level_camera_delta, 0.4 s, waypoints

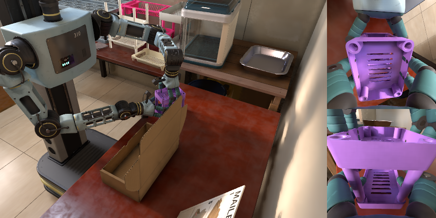R 29 692 917, 87 21 44, 46 -5 -89, 68, tips 19 -42 131, 19 42 131, -19 42 131, -19 -42 131. L 39 640 925, -5 99 12, -46 -13 88, 80, tips 18 47 131, 19 -50 130, -19 -50 131, -19 47 131. Base. Camera 1352, 1 61 79, 100 -2 0

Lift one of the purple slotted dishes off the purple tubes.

R500517499505499506498t500500500i500498501m500498500r500500500 L501489499495501498485t500465495i500556486m500556487r500446485 B500500500
